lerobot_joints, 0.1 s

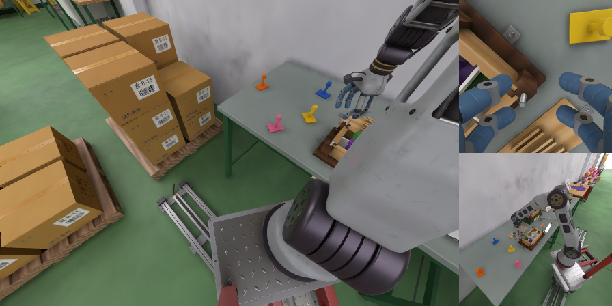R joints 45 24 110 0 46 -35, 647 -359 127, -1 0 -100, 98 -18 -1, 44, tips 19 -29 147, 18 31 147, -18 29 146, -18 -29 146. Torso joints 381. Base. Camera 292 175 519, 54 -12 -83, -21 -98 0
{"j1.pos": 45.3, "j2.pos": 23.9, "j3.pos": 110.4, "j4.pos": -0.2, "j5.pos": 46.1, "j6.pos": -35.0, "grip.pos": 35, "thumb_x.pos": 18.6, "thumb_y.pos": -29.5, "thumb_z.pos": 146.9, "index_x.pos": 18.4, "index_y.pos": 30.6, "index_z.pos": 146.8, "middle_x.pos": -18.4, "middle_y.pos": 29.0, "middle_z.pos": 146.4, "ring_x.pos": -18.4, "ring_y.pos": -29.1, "ring_z.pos": 146.3, "t1.pos": 380.8, "forward.pos": 0.0, "left.pos": 0.0, "turn_left.pos": 0.0}

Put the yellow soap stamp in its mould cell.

{"j1.pos": 39.7, "j2.pos": 27.7, "j3.pos": 105.5, "j4.pos": 0.1, "j5.pos": 46.7, "j6.pos": -32.4, "grip.pos": 35, "thumb_x.pos": 18.6, "thumb_y.pos": -30.1, "thumb_z.pos": 146.8, "index_x.pos": 18.4, "index_y.pos": 29.9, "index_z.pos": 146.8, "middle_x.pos": -18.4, "middle_y.pos": 29.5, "middle_z.pos": 146.4, "ring_x.pos": -18.4, "ring_y.pos": -29.8, "ring_z.pos": 146.3, "t1.pos": 380.8, "forward.pos": 0.0, "left.pos": 0.0, "turn_left.pos": 0.0}
